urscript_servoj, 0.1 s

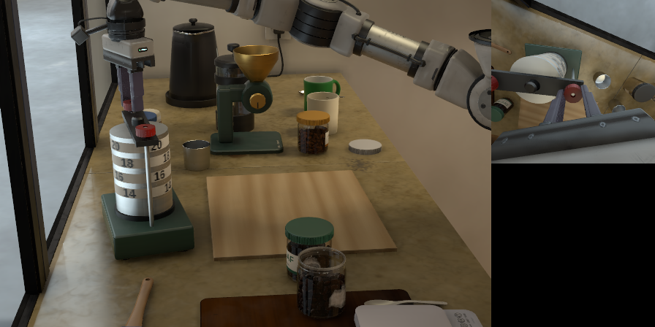R joints 24 109 -91 44 105 -103 161, 901 -14 233, -1 0 -100, 64 -76 0, 30. Torso joints 669. Base. Camera 593 1332 620, 7 -93 -35, -100 -7 -2
servoj([0.4211, 1.9058, -1.5936, 0.7628, 1.8246, -1.8030, 2.8084])
rq_move(184)
set_torso([0.669])
set_base([0.000, 0.000, 0.0000])

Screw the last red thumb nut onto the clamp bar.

servoj([0.4237, 1.9064, -1.5943, 0.7725, 1.8197, -1.8019, 2.8570])
rq_move(150)
set_base([0.000, 0.000, 0.0001])
